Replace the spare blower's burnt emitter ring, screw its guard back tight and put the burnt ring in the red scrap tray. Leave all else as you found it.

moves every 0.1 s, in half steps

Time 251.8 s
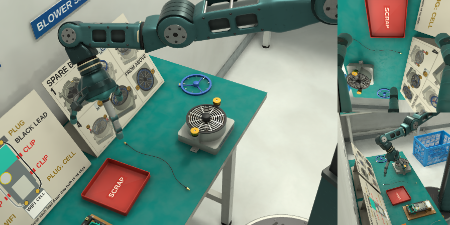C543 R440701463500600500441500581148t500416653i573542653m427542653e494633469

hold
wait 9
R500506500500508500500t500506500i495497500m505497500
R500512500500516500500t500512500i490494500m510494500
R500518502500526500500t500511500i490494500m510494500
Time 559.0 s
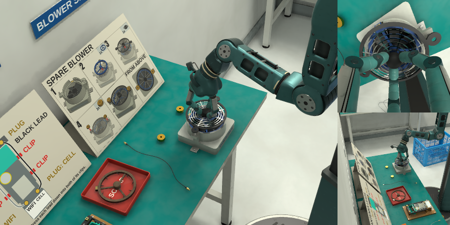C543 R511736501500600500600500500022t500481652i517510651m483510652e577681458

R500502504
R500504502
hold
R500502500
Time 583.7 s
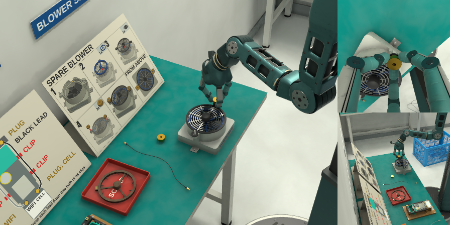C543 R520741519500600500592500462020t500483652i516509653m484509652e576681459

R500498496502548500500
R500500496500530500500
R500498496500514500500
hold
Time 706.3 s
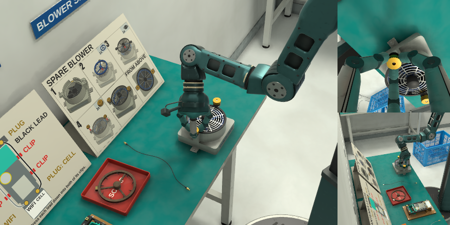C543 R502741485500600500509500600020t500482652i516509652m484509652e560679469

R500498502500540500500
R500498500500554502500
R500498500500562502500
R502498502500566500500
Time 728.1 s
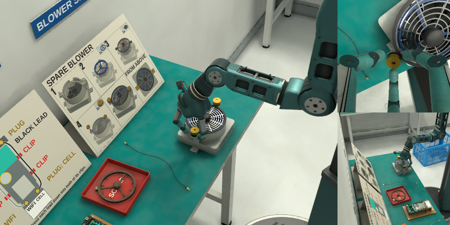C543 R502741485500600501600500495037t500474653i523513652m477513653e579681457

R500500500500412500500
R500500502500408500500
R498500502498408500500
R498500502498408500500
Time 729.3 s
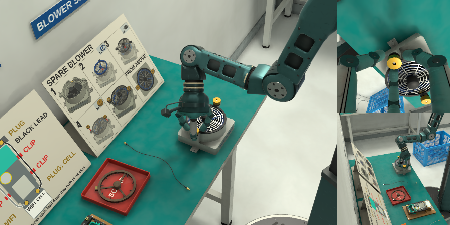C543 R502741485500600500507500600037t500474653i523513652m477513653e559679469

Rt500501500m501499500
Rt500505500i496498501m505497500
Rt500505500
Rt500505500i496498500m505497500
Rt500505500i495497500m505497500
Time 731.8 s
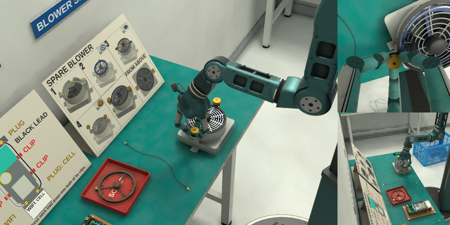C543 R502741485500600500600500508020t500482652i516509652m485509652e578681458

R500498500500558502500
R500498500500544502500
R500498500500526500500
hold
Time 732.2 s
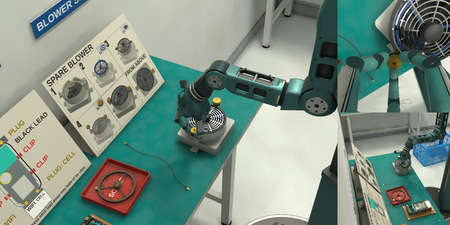C543 R501741485500600500598500481020t500482652i516510652m485509652e580681457

R500498500500502500500
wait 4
R500496500
hold
hold
Rt500509496i489493495m512493494
Rt500503499i497498499m503498499
Rt500499500i501500500m499500500
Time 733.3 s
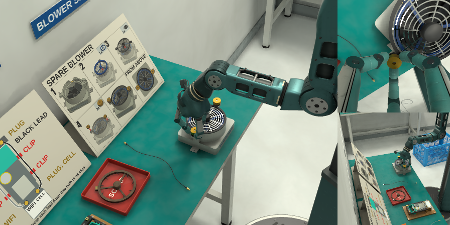C543 R501741485500600500598500481022t500481652i517510653m484509653e580681457

Rt500499500m499501500
Rt500498499i501501499m499501499
Rt500498499i502501499m499501499
Rt500494500i505503500m494504500
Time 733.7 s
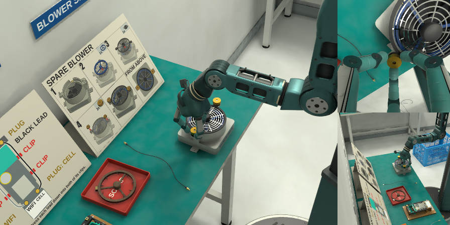C543 R501741485499600500598501481026t500479652i519511652m482510652e580681457

hold
Ri503502500
hold
R502500500500496500500t500499500
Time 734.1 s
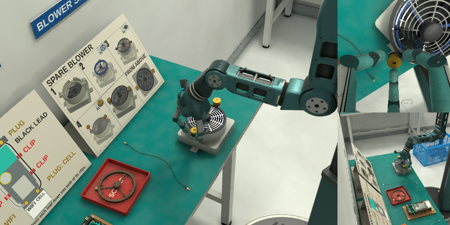C543 R501741485500600500598501481037t500474652i523513652m477513653e580681457

R502500500500480500500
R500500500500460500500
R500500500500436500500
R500500500500416500500
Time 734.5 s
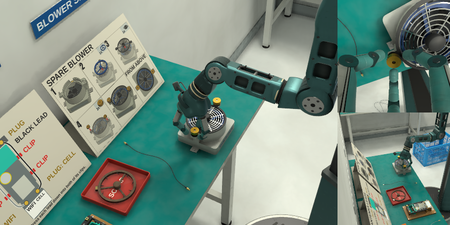C543 R502741485500600500599500517037t500473652i523513652m477514653e579681457

R500500502500408500500
R498500502500408500500
R498500502500408500500
R500500502500408500500
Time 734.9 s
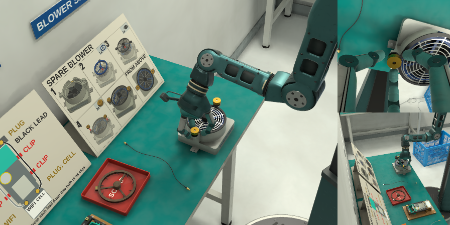C543 R502741485499600500566500575037t500473652i523513652m477514653e571681462

R500500502500408498500
R500500500500412498500
R500498500498428498500
R500500500498450498500
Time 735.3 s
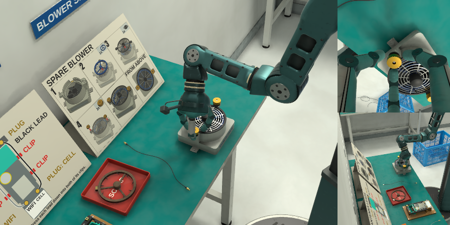C543 R502741485500600500514501599037t500473652i523513652m477514653e561680468

R500500500500474500500
R500500500
hold
hold
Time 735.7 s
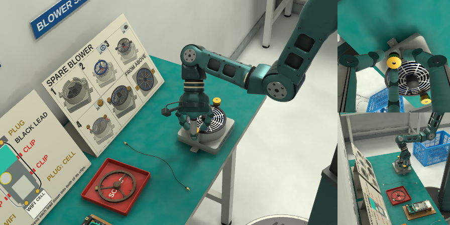C543 R502741485499600500507500600037t500473652i523513652m477514653e560679469

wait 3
R498502500
hold
hold
Rm502499499
Rt500504500i496498500m505497499
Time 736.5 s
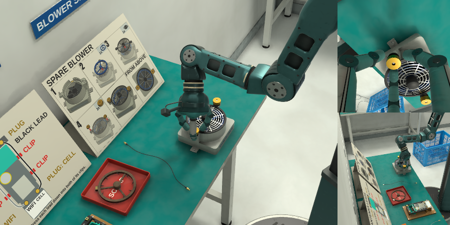C543 R501741485499600500507500600037t500473652i523513652m477513653e559679469

hold
Rt500504500m504498500
Rt500504500i496498500m504498500
Rt500504500i496498500m504498500
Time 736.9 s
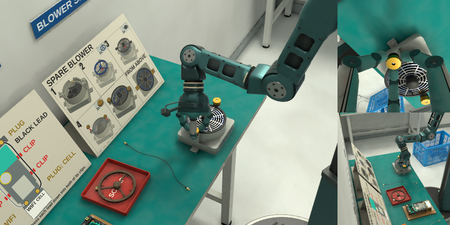C543 R501741485499600500507500600027t500478652i519511652m482511652e559679469

Rt500504500i496498500m499500500
Rt500502500i496498500
R500500500t500502499i497498499m504497498
Rt500506497i493496496m510494496
hold
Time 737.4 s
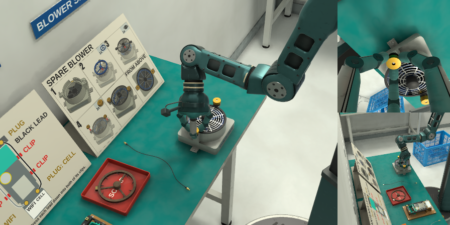C543 R501741485499600500507500600022t500481652i516509652m483510652e559679469

R500500500500508500500t500507497i492495496
R500498500500522500500t500508496i490494495m510494495
R500498502500540500500m511493495
R500500500500554500500i490494495
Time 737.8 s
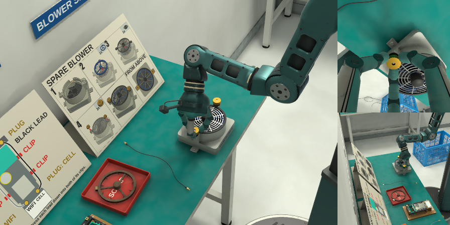C543 R501741485500600500528500596021t500482652i516509652m483510652e562680468

R500498500500562500500i490494495
R500498500500566500500
R500500500500566500500
R500500500500564502500
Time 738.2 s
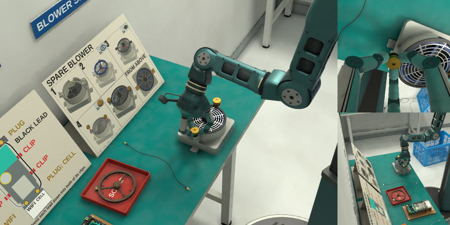C543 R501741485500600500569500572021t500482652i516509652m483510652e568681464

R500500500502564502500
R500500500502566500500
R500500500500566500500
R500500500500564502500
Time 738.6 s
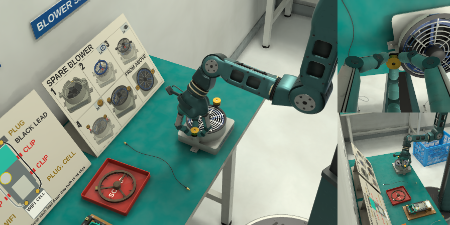C543 R501741485500600500595500532021t500482652i516509652m483510652e575681459

R500500500500564502500
R500500500500566500500t500508497i491493495
R500500498500558500500i491493495
R500500498502544500500i491493495
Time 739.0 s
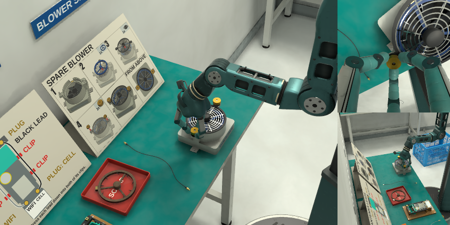C543 R502741485500600500599500488021t500482652i516509652m483510652e579681457

R500500498500526500500i490493495
R500500498500512500500i491493495
Ri491492495
Ri491492495
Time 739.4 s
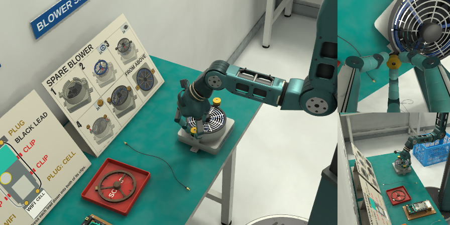C543 R502741485500600500598500480021t500482652i516509652m484510652e580681457

Ri491493495m510494495
Rt500504499i496496498m505497498
Rt500499500i500500501m500500501
Ri501500500m499501500
Rt500498500i501501500m499501500
Ri501501499m498501499
Rt500497499i502501499m497502499
Rt500495500i505503500m495503500
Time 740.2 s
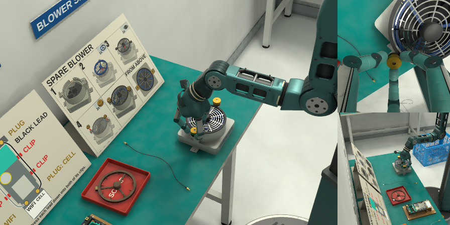C543 R501741485500600500598500480028t500478652i519511652m480511652e580681457

hold
hold
Rt500498500
R500500500500488500500
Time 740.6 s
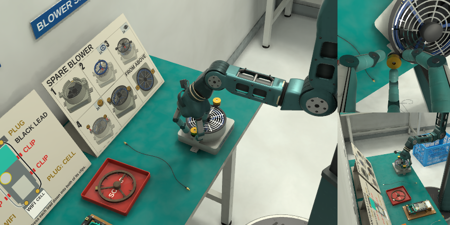C543 R501741485500600500598500481036t500474652i523513652m477513652e580681457

R500500500500470500500
R500500502500446500500
R500498502500424500500
R500498502500412500500
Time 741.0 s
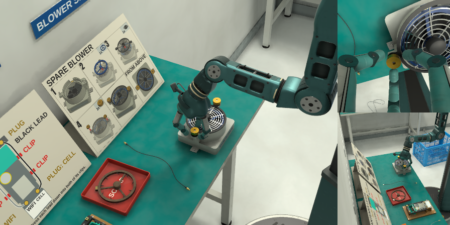C543 R502741485500600500597500525037t500473652i523513653m477513652e578681458

R498500502500408500500
R498500502500408500500
R500500500498408500500
R500500500498408500500
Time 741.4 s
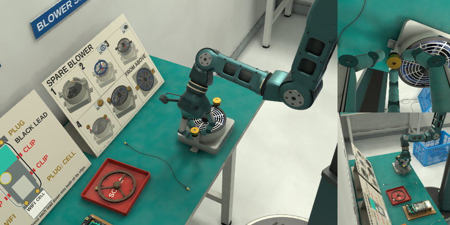C543 R502741485499600500559501580037t500473652i523513653m477513652e569681463

R500500502500408500500
R498498502500420498500
R498498500500438498500
R498500500500462498500
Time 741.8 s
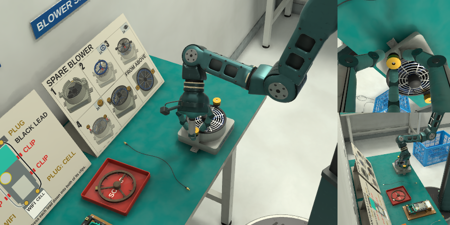C543 R501741485499600500510500599037t500473652i523513653m477513652e560679468

R500500500
hold
R500500500500500500500
R500500500
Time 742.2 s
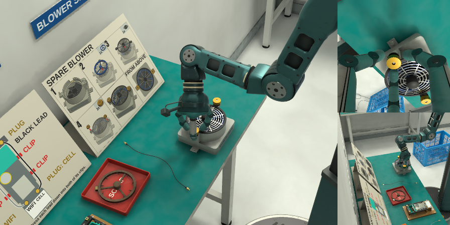C543 R501741485500600500507500600037t500473652i523513653m477513652e559679469

Ri499500500
Rt500504500i496497500m504498500
hold
Rt500504500i495497500m504498500
Rt500504500i495497500m504498500
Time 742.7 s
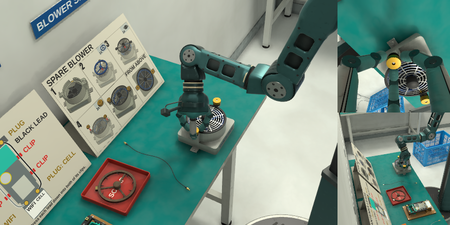C543 R501741485500600500507500600027t500478652i518511653m481511652e559679469

Rt500504500i495497500m504498500
Rt500504500i495497500m504497500
Rt500502500i500500499m500500499
Rt500504498i493496496m507496496
Rt500509496i486492493m514492493
Rt500512494i482490490m518490491
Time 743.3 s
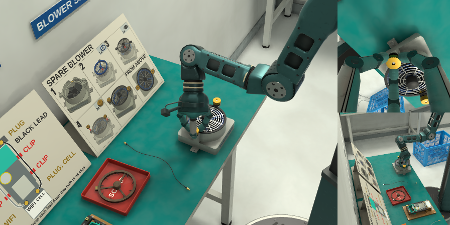C543 R501741485500600500507500600021t500481652i516509652m483510652e559679469

R500500500500508500500
R500500500500522500500
R500500500500538500500i484491491
R500500500500554500500
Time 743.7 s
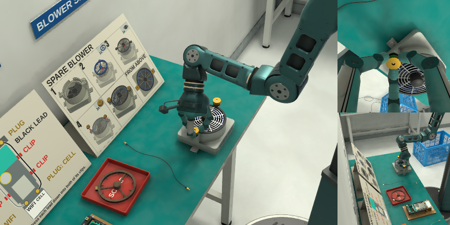C543 R501741485500600500527500596020t500482652i515509652m483510652e561680468

R500500500500564502500
R500500500500566502500
R500500500500564500500
R500500500500564500500
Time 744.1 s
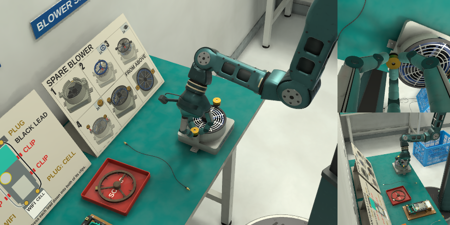C543 R501741485500600500569500573020t500482652i515509652m483510652e568681464

R500500498502566500500
R500500498502566500500
R500498498500564502500
R500498500500566502500
